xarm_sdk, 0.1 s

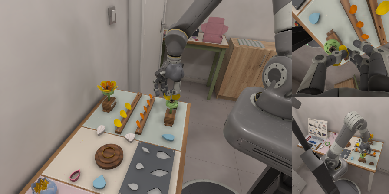R 453 -43 142, 0 0 -100, 96 -26 0, 0, tips 0 9 163, 30 46 178, 0 25 177, -30 46 178. Camera 138 591 602, 48 -67 -57, -80 -60 5
arm.set_servo_cartesian([452.9, -42.8, 141.6, -180.0, 0.0, 74.7])
arm.set_gripper_position(0)
arm.move_thumb(0.0, 8.6, 163.2)
arm.move_index(30.3, 46.4, 178.0)
arm.move_middle(0.0, 24.7, 177.4)
arm.move_ring(-30.3, 46.4, 178.2)

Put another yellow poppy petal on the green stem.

arm.set_servo_cartesian([453.1, -42.8, 141.7, -180.0, 0.0, 74.7])
arm.set_gripper_position(47)
arm.move_thumb(0.0, -3.9, 171.7)
arm.move_index(30.3, 47.2, 178.5)
arm.move_middle(0.0, 33.2, 177.4)
arm.move_ring(-30.3, 47.2, 177.9)
